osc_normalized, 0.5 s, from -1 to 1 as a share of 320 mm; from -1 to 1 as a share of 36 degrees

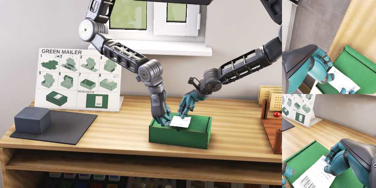R -27 -56 95, -31 32 -90, 88 45 -15, 11, tips 15 33 124, 24 60 125, 6 58 124, -10 40 66. L -127 -19 123, 62 -38 -69, 75 2 66, 21, tips 15 -29 124, 24 -65 125, 6 -65 125, -10 -40 66. Base. Camera -1631 -410 867, 88 30 -38, 32 -95 1

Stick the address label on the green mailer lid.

[0.000, 0.000, 0.000, 0.000, 0.000, 0.000, 0.54, 0.000, 0.000, 0.000, 0.000, 0.000, 0.000, 0.003, 0.008, 0.001, 0.000, 0.000, 0.000, 0.054, 0.111, -0.049, 0.030, 0.356, -0.050, 0.55, 0.000, 0.000, 0.000, 0.000, 0.000, 0.000, 0.000, 0.000, 0.000, 0.000, 0.000, 0.000, 0.000, 0.000, 0.000]
